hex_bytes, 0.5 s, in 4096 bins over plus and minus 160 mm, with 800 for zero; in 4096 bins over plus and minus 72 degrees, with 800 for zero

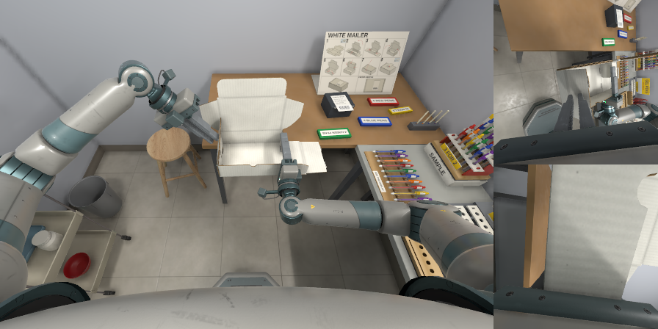R 130 589 491, -1 0 100, 0 -100 0, 66. L -109 501 441, 57 82 2, 82 -57 2, 12. Base. Head -1 56. Camera 1537, 0 83 56, 100 0 0

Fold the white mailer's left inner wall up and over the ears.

8098037FE8008008009008007B9A929318057FE8EF800800800800800
